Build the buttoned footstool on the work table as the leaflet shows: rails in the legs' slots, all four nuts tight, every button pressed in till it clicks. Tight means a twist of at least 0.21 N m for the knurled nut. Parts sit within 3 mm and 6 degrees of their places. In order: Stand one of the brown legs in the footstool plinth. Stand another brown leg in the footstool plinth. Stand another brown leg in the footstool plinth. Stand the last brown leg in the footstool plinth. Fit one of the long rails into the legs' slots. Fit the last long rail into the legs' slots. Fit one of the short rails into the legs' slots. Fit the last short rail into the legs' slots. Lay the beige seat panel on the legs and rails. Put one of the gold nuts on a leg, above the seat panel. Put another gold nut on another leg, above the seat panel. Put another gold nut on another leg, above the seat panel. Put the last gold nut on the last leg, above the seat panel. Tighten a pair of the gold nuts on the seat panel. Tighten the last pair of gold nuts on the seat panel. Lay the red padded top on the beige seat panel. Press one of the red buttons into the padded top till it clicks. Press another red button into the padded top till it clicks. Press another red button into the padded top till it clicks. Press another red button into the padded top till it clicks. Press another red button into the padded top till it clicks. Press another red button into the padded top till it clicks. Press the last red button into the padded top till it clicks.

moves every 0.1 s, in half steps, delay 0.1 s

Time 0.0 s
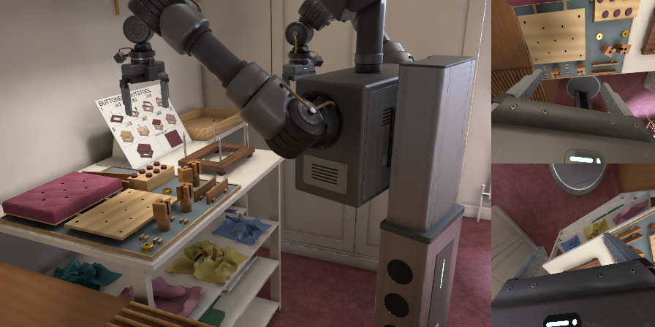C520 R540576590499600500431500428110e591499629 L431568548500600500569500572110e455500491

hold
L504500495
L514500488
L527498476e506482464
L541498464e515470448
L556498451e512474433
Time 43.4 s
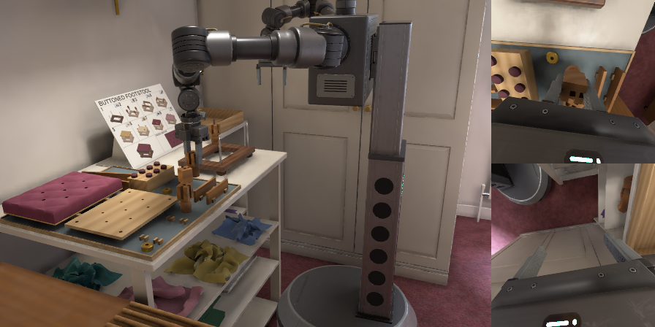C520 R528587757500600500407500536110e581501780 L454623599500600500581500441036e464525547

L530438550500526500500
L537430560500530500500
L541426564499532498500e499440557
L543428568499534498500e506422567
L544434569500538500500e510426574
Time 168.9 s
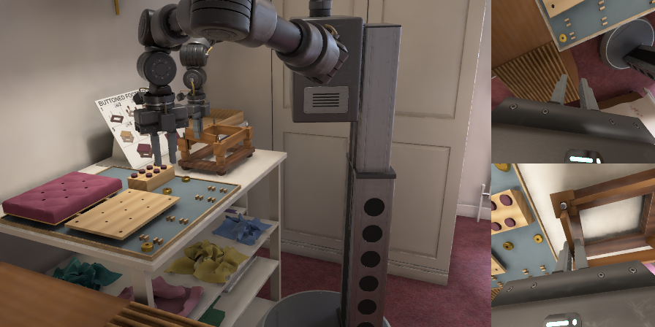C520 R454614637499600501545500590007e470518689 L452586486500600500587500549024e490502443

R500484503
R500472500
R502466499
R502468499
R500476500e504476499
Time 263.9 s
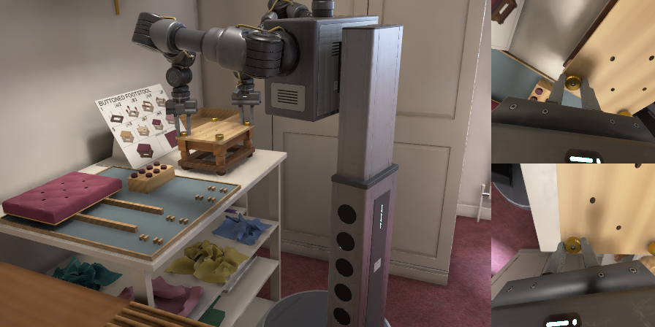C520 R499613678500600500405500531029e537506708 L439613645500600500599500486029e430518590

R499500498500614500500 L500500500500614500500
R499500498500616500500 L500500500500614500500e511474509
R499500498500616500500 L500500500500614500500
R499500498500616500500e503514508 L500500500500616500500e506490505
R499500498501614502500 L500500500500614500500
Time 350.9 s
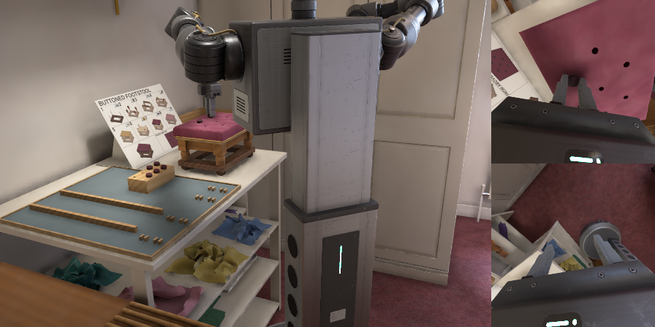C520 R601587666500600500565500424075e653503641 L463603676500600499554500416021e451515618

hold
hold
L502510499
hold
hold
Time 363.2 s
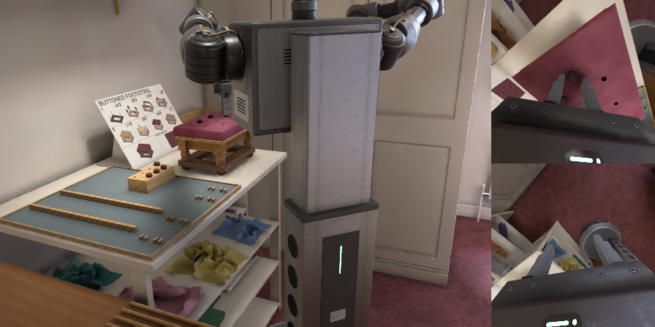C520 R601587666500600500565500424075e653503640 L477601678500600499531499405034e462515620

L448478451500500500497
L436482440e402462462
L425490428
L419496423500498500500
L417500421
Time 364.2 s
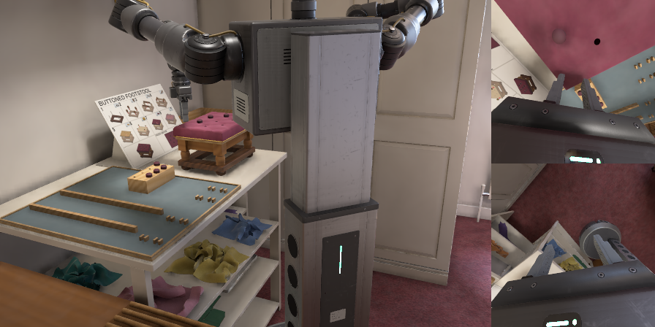C520 R601587666500600500565500424075e653503640 L437600640500600500532500405033e409505591

L430544432e439526441
L433556437e449532448
L443568447e453546455
L453574455500498500500e457566460
L463568465
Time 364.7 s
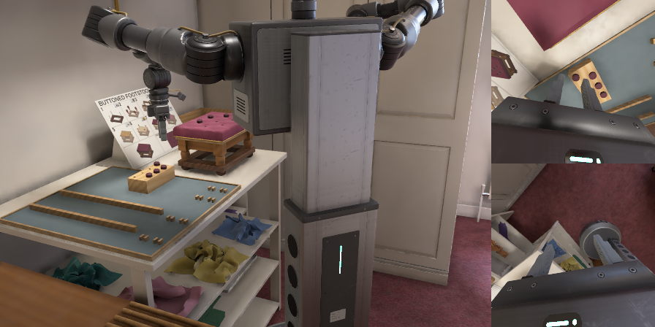C520 R601587666500600500565500424075e653503640 L422613626500600500533500406033e398512579

L473558475
L484542484
L491526491
L497512495
hold
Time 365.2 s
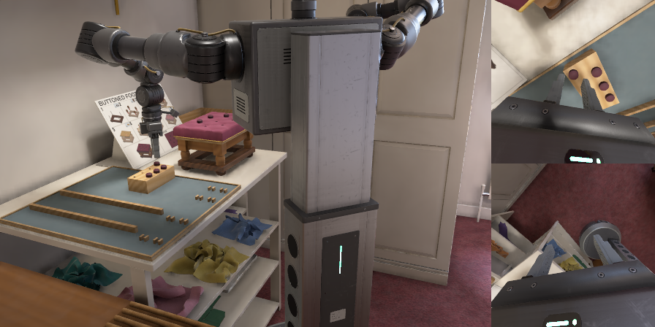C520 R601587666500600500565500424075e653503640 L417625620500600500534500406033e392523574

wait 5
L501498502
hold
hold
hold
L500514500
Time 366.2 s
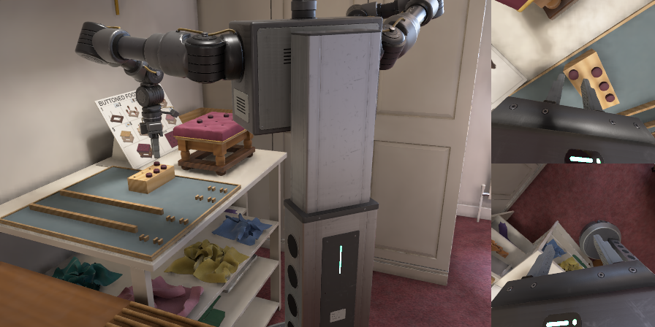C520 R601587666500600500565500424075e653503641 L417625621500600500534500406033e393523575

L502526499
L500532497
L500528500
L500518500e500526500
L500508500500500500479e498518497
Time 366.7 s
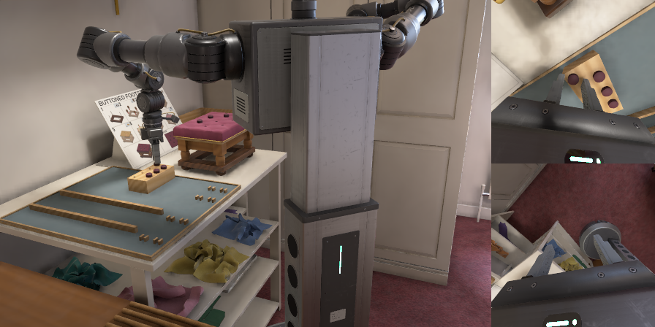C520 R601587666500600500565500424075e653503641 L417631621500600500534500406033e393529576

L499504498e498508497
L500502500e500502500
Le499504498
hold
hold
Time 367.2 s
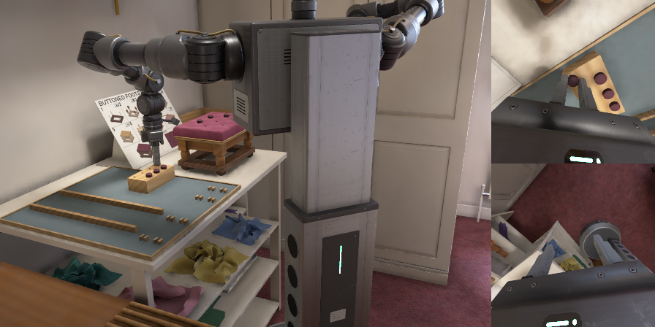C520 R601587666500600500565500424075e653503640 L417632621500600500534500406021e393530575

hold
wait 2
L500488500
L500472500
L500454500
L502446499
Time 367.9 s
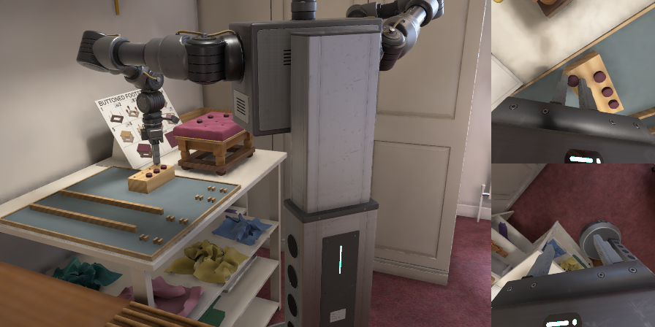C520 R601587666500600500565500424075e653503640 L417629621500600500534500406021e392528574

L502452499
L500466500
L498482501
hold
hold
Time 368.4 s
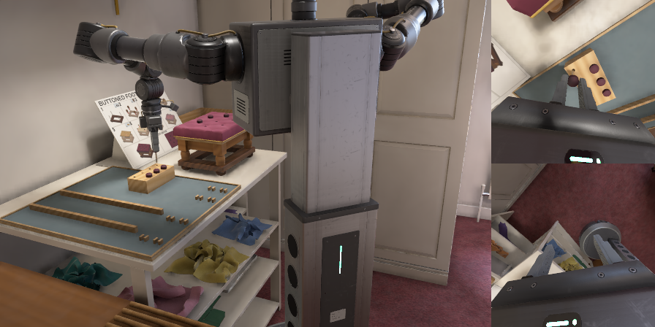C520 R601587666500600500565500424075e653503640 L417619621500600500534500406021e392523572

hold
L503492500
L508480504500502500500
L516462513
L525446519500504500500e513464515
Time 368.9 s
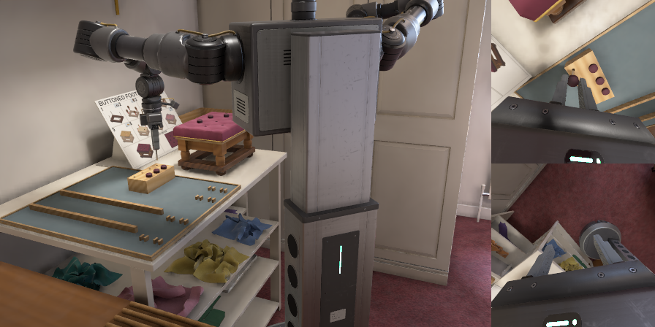C520 R601587666500600500565500424075e653503640 L418616621500600500533500406021e392522573

L533430526500506500500e521454522
L540422533500506500500e530444528
L548420537497508500500e543430536
L556420541497508500500e550430540
L563430548500510500500e554444545
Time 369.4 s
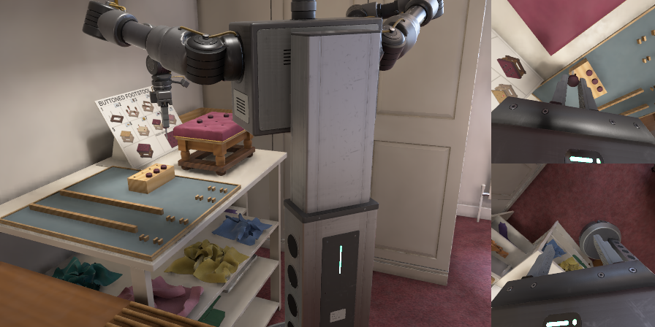C520 R601587666500600500565500424075e653503640 L430595631500600500527500404021e401505581

L567444550500510500500
L573458559500512500500e568462555
L578472562500512500500e580462558
L582482564500514500500e584476560
L585490565500514500500e581494560
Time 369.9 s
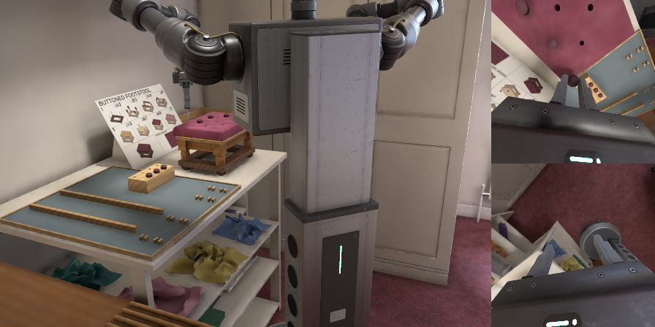C520 R601587666500600500565500424075e653503640 L450585646500600499516499401021e420495596

L580502561500512500500e579506557
L571512555500510500500e575512550
L557516546502510499500
L545516537502508499500
L531516522
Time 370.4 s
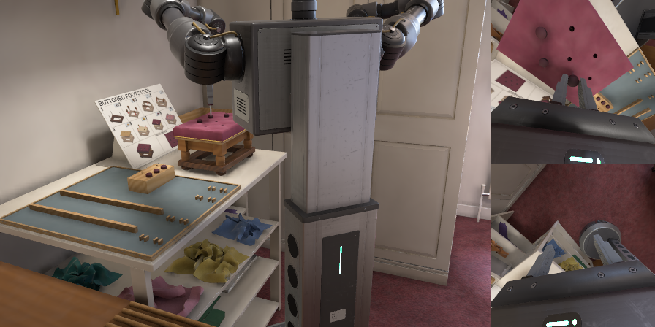C520 R601587666500600500565500424075e653503640 L467587660500600499507499400021e438498608

L516512513500502500500
L506506505
hold
hold
hold
hold
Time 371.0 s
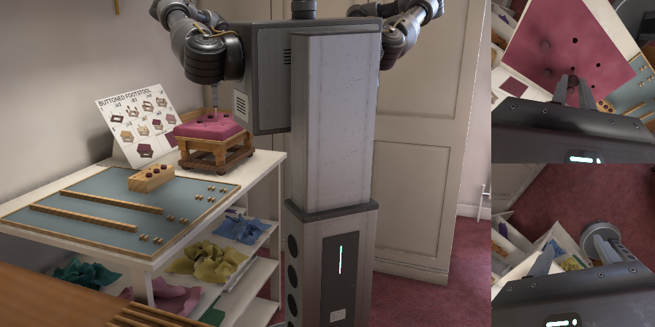C520 R601587666500600500565500424075e653503640 L469589661500600499506499400021e441500610

hold
hold
hold
hold
hold
hold
L499500498
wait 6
L500510500500502500500
L501522502
L501528502
L498528501503500500500
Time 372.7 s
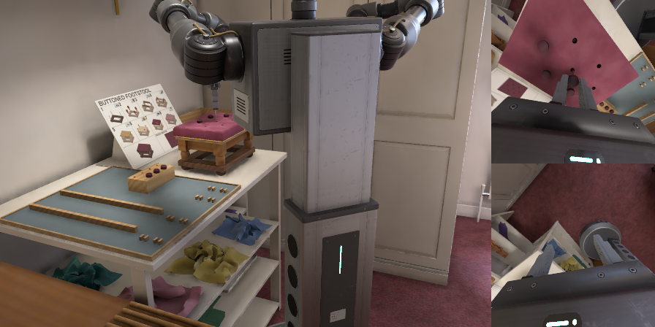C520 R601587666500600500565500424075e653503640 L470592661500600499505499400021e441501611

L500536500
L500544500
L500540500
L500530500
L500520500
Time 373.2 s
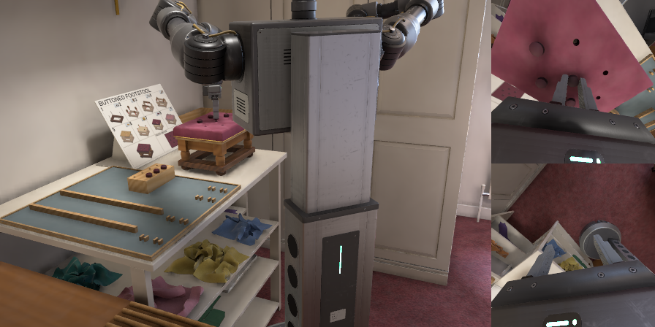C520 R601587666500600500565500424075e653503640 L469602662500600500505500400021e440509613

L499516498
L499510498
hold
hold
L500506500
L500502500497500500514
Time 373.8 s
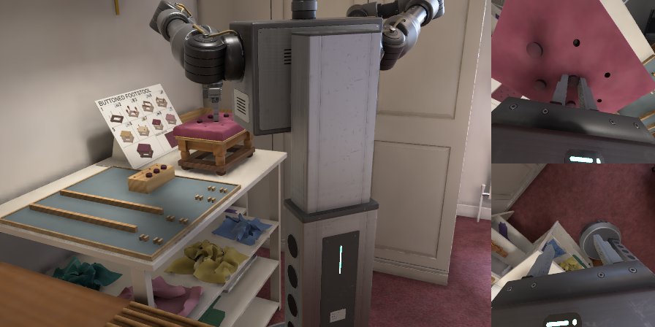C520 R601587666500600500565500424075e653503640 L469603662500600500505500400021e440510613

L500502500499500498511
L500502500500500500500
hold
hold
hold
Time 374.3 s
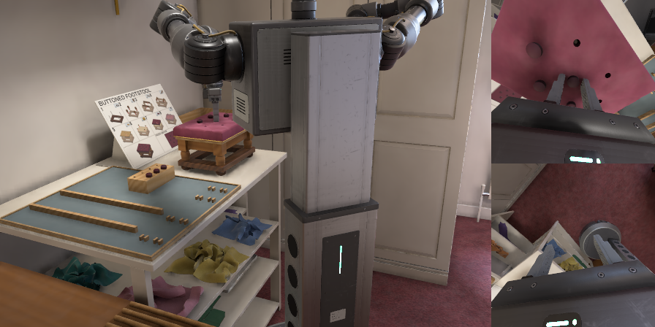C520 R601587666500600500565500424075e653503640 L470604662500600500505500400032e440510613

hold
hold
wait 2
L497490495500500500504
L492480489
L483474475500498500500e475472481
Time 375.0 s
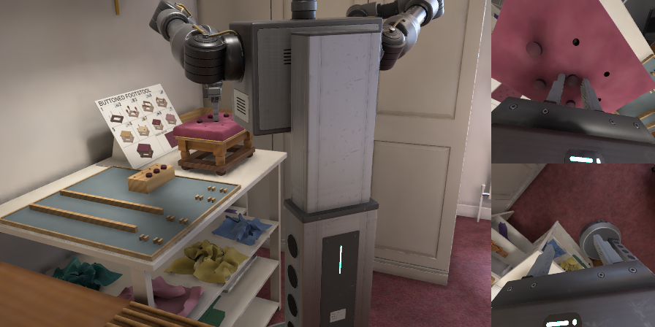C520 R601587666500600500565500424075e653503640 L469602661500600500505500400036e439508612

L471474462500496500497
L458474447500494500500
L447480432500492500500
L438490419500490500500
L433500412499488498500
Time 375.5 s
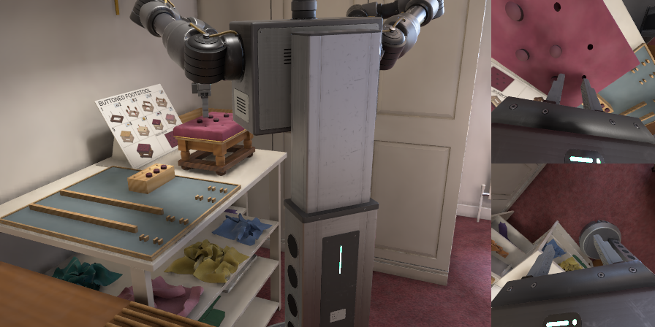C520 R601587666500600500565500424075e653503640 L457596646499600500511500401033e422503601

L432508411499488498500e420494432
L432512411500490500500e426500430
L433520412498490501500e429512430
L434528414497490500500e429522428
L436538416499490498500e436528427
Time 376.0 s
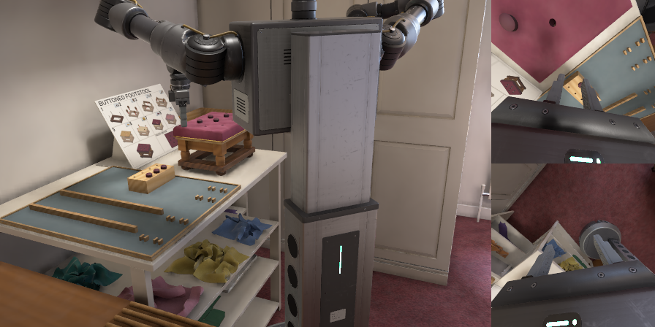C520 R601587666500600500565500424075e653503640 L439601622500600500521500402033e402505582

L438546419500490500500e442532428
L439552421498490501500
L441556424498490501500e448552426
L445558429500492500500e449564421
L448558434500492500500
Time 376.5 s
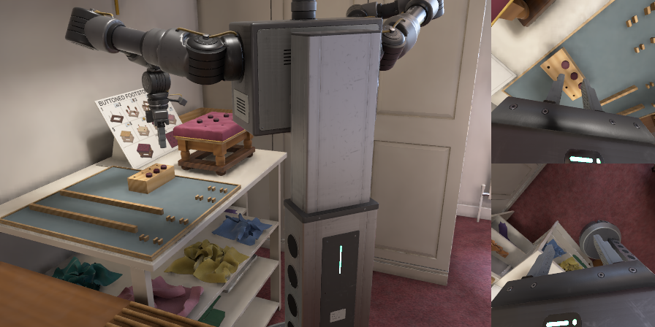C520 R601587666500600500565500424075e653503640 L424614602500600500529500404033e387517562

L458552447500494500500
L468544459500494500500
L482530474e487532465
L488518484e493530476
L495508493
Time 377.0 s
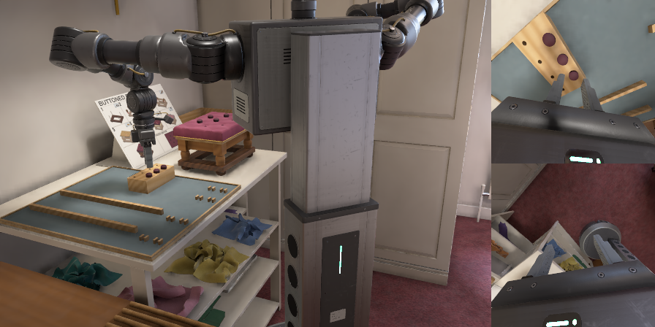C520 R601587666500600500564500424075e654503640 L416625592500600500533500406033e382527550

hold
L500500500
hold
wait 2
L500512500
L498526501
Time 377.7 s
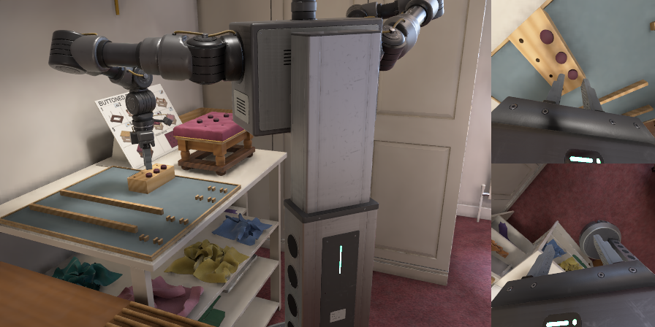C520 R601587666500600500565500424075e653503640 L416625592500600500533500406033e382528550

L500532500
L500528500
L500518500
L500508500500500500479
hold
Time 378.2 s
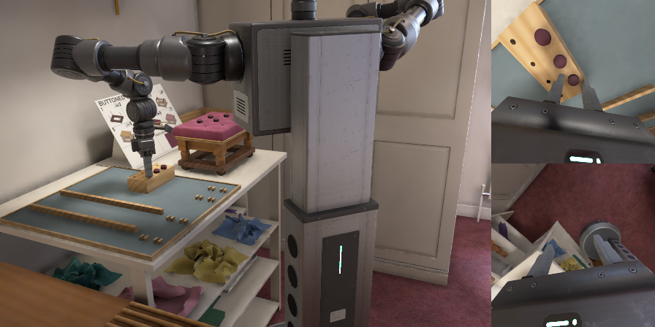C520 R601587666500600500565500424075e653503640 L416632592500600500533500406033e383531551

L500502500
hold
hold
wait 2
L500488500
L500474500
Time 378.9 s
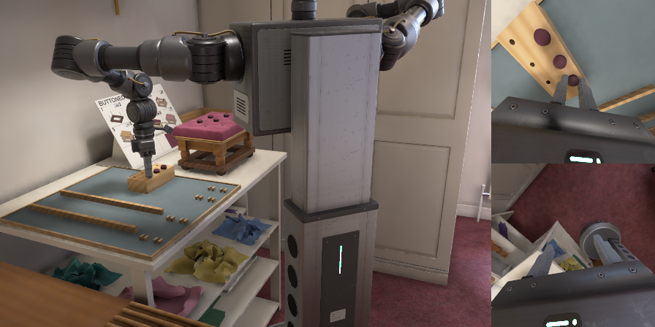C520 R601587666500600500565500424075e653503640 L416632592500600500533500406021e383531551

L500456500
L502446499
L500450497
L499466498
L500484500
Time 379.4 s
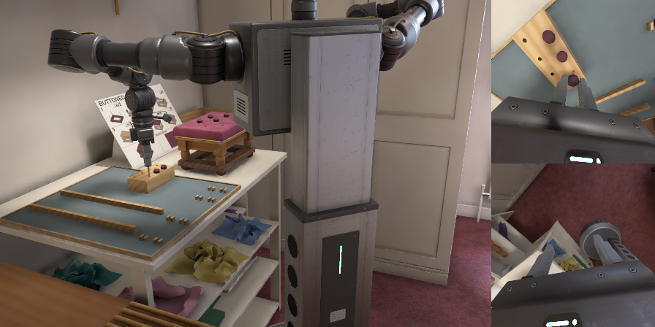C520 R601587666500600500565500424075e653503640 L416620592500600500533500406021e382525548

hold
L500500500
hold
L500498500
L506492505e502486510
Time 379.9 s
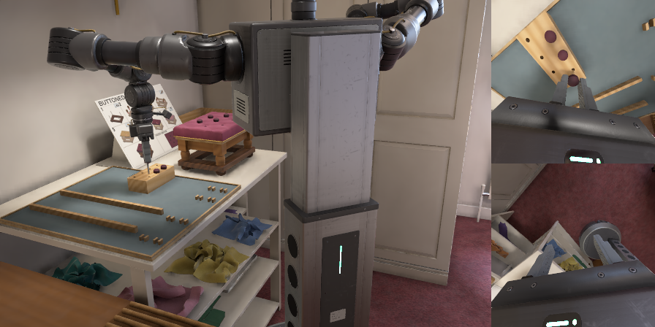C520 R601587666500600500565500424075e653503640 L416619592500600500533500406021e382525548

L512482514500504500500e507482520
L522472528501508502500
L532462539500512500500
L545450554500516500500
L554446562498520501500
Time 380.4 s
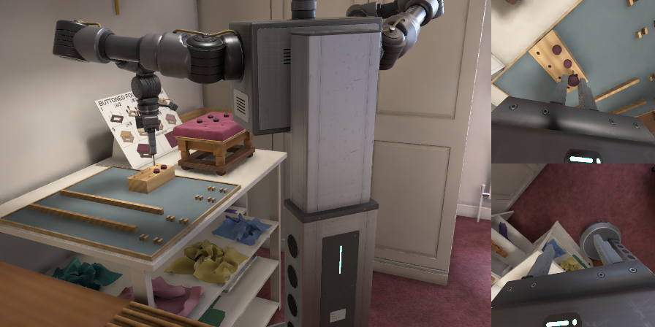C520 R601587666500600500565500424075e653503640 L421612598500600500527500404021e384520555

L561444569498522501500
L565444574500522500500e556438583
L567444578500524500500e564430580
L567444578500524500500e566440573
L569450576499524498500e566458569
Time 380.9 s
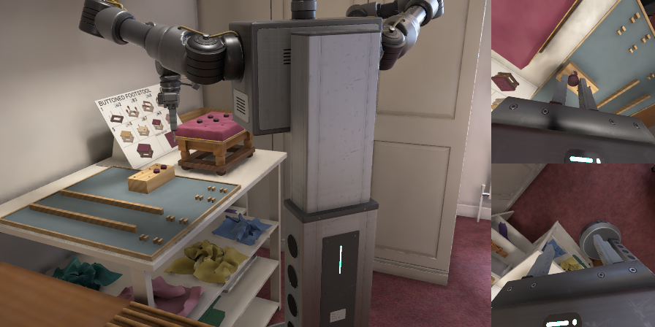C520 R601587666500600500565500424075e653503641 L438597618499600499506499400021e397506576

L568456579500524500500e570466568
L564466577500524500500e569476564
L561478572502522499500e566484556
L553490561502518499500
L542498549500514500500
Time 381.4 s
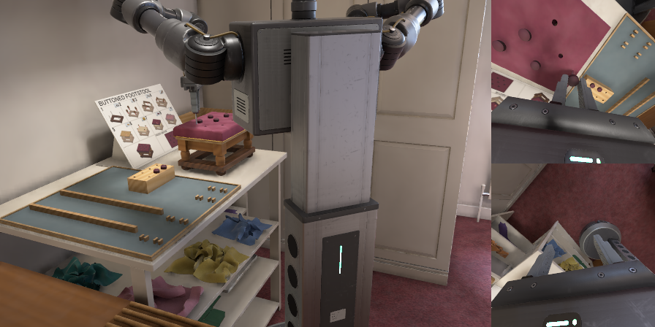C520 R601587666500600500565500424075e653503640 L456588639499600499484499401021e418498596

L527504532500510500500
L515504518502506499500
L507504507
hold
hold
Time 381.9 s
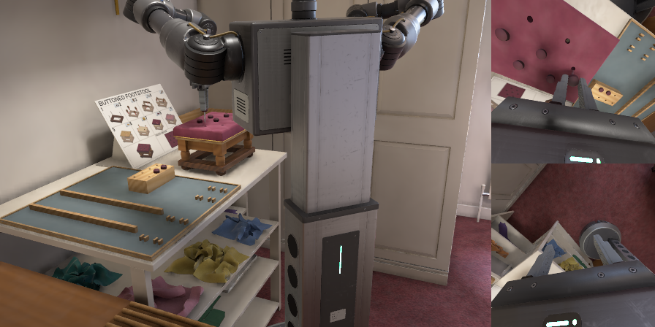C520 R601587666500600500565500424075e653503640 L460589644500600499479499402021e423499600

hold
hold
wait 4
L497510500
L497520500
L497526500
